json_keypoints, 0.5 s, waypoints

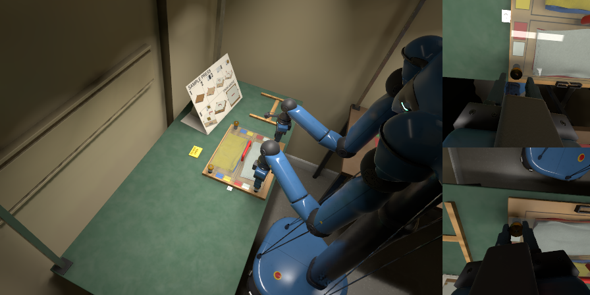R 432 -278 46, 0 -1 -100, -39 92 -1, 27. L 384 63 80, -2 0 -100, 4 -100 0, 43. Base. Camera 265 770 1069, 28 -59 -75, -85 -52 9
{"right": {"points": [431.8, -276.5, 165.5, 441.2, -299.5, 45.7, 422.7, -255.9, 45.3]}, "left": {"points": [386.2, 62.9, 200.2, 385.3, 31.3, 80.2, 383.0, 94.7, 80.3]}, "base": [0.0, 0.0, 0.000]}

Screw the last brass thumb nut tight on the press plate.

{"right": {"points": [432.0, -276.6, 165.3, 443.9, -306.6, 45.6, 420.3, -248.9, 45.0]}, "left": {"points": [386.1, 62.9, 200.4, 385.3, 31.3, 80.4, 382.9, 94.7, 80.5]}, "base": [-0.2, 0.1, 0.000]}
